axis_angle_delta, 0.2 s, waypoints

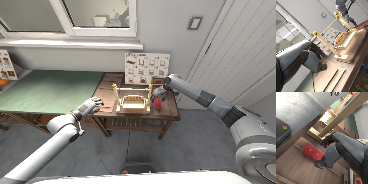R 575 -182 817, -2 -11 -99, 7 99 -12, 62, tips 17 8 123, 27 86 125, 6 86 125, -13 40 66. L 476 237 902, 55 -21 -81, -64 52 -57, 26, tips 17 -26 123, 25 -68 125, 6 -68 125, -14 -68 121. Base. Camera 129 -3 1417, 67 -3 -74, -4 -100 0

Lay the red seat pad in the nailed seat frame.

right position: 0.0 0.0 -1.5; rotation: 0.70 -0.26 -0.67 0.7; gripper: 6.2; thumb: 0.0 0.0 0.0; index: 0.0 0.0 0.0; middle: 0.0 0.0 0.0; ring: 0.0 0.0 0.0
left position: 0.0 0.0 -0.1; gripper: 2.7; thumb: 0.0 0.1 0.0; index: 0.0 0.0 0.0; middle: 0.0 0.0 0.0; ring: 0.0 0.0 0.0
base: -0.1 0.0 0.0
